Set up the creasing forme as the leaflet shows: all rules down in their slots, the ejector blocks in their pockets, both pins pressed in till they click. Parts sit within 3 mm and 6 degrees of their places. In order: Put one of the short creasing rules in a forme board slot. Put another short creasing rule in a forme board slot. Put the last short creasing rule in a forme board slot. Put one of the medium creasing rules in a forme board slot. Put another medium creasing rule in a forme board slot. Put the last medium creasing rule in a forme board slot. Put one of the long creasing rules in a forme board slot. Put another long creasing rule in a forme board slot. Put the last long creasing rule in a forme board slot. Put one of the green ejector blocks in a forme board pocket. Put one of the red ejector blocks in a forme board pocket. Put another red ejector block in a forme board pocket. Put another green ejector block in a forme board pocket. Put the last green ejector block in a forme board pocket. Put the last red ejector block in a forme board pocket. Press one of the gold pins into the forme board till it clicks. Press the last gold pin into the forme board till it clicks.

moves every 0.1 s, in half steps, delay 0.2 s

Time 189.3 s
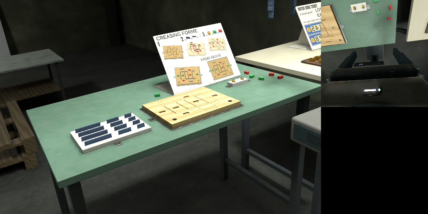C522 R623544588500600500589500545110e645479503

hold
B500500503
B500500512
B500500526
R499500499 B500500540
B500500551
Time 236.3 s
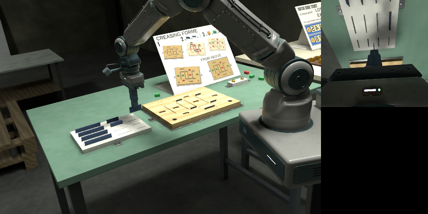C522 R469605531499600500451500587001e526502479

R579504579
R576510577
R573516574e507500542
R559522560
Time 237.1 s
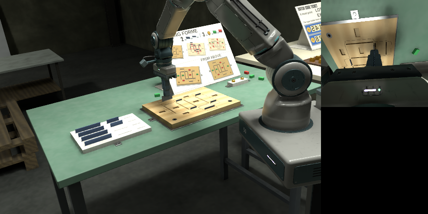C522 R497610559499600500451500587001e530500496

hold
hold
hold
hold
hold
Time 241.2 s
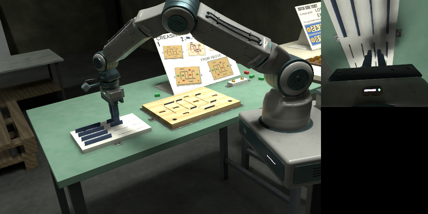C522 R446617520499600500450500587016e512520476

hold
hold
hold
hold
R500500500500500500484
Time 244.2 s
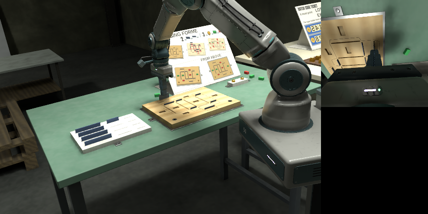C522 R493611568499600500450500587001e526506502

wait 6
R500506500
R500512500501502501500
R500516500
R499516499500500500500
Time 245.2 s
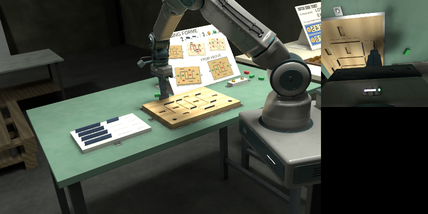C522 R493612568499600500450499587001e525506502

R500520500
R500522500
R501518499
R500510500500500500515
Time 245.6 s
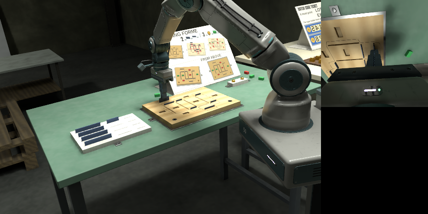C522 R492616568499600500451499587001e524508503

hold
hold
hold
hold
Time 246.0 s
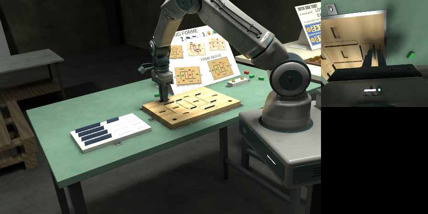C522 R492618568499600500451499587016e524509503

hold
R497484497
R491466492
R467458474
R442462457e492496459
R423472442e483506454
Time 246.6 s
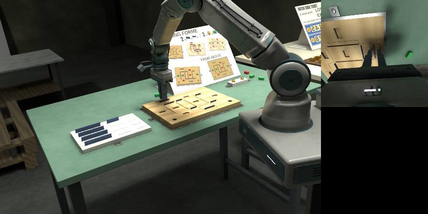C522 R491614567499600500451499587016e525506500

R416480435e480512457
R416488435e477518463
R414494434e475522465
R413498435e472528468
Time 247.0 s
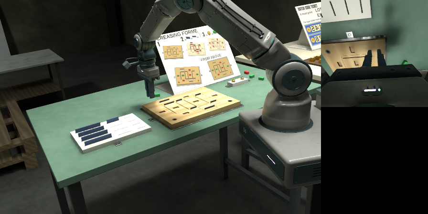C522 R474608554499600500451499587016e521509491

R413502435e471534470
R414510434
R416516435
R427524443
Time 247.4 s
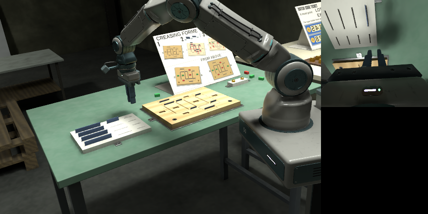C522 R456608541499600501451499587016e514516485

R443530455
R468534476
R488534492
R499522501
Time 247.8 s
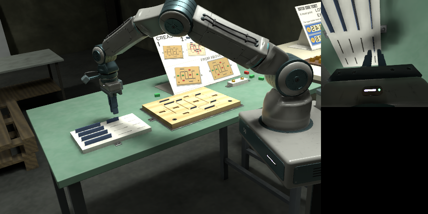C522 R441613530499600500451499587016e509524482

R501510501
hold
hold
hold
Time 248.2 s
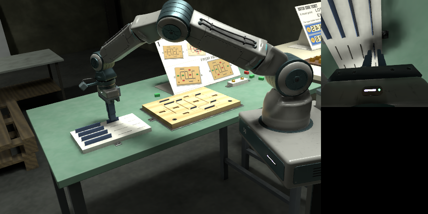C522 R441617529499600500451499587016e508525483

hold
hold
R500500500500500500484
hold
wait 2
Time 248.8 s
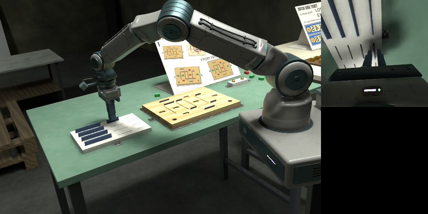C522 R441617529499600500451499587001e508525483

R500490500
R500474500
R511462502
R531460507e521466489
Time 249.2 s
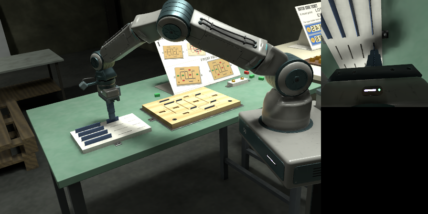C522 R441615529499600500451499587001e509524483

R560464512e534450488
R585472517e545438490
R605478522e554432495
R613484523e555436500
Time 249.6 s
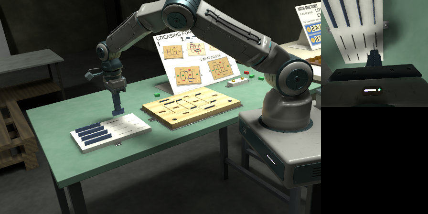C522 R453608532499600500451499587001e516514480

R613490523e557442504
R611494522e557448507
R611496522e554452509
R613496523e554456512
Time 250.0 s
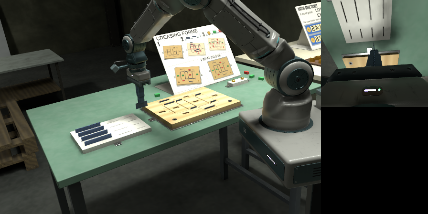C522 R477605536498600500451499587001e528501481

R613498523e554460515
R613502523e554466518
R611504524e553470519
R611506524e549472521
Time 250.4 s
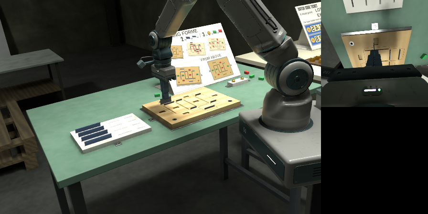C522 R501605541498600500451499587001e540492484

R610510523e545476523
R605516522e539482526
R587520518e526490525
R560522512e508498521
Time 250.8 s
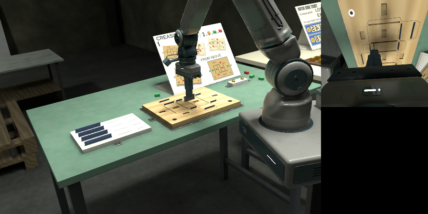C522 R524608546499600500451499587001e550487489

R533520506
R511512502
R503504500
R500502500
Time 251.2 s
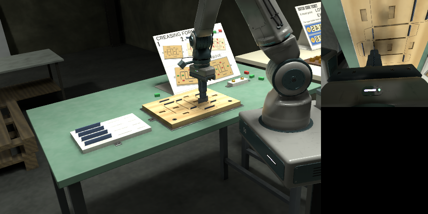C522 R533612547499600500451499587001e551486493

hold
hold
hold
hold
hold
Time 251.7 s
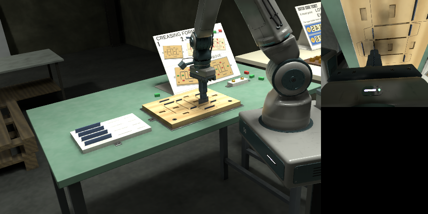C522 R533612547499600500451499587001e551487493

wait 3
R500506500
R500512500
R500516500
R500516500
R500520500
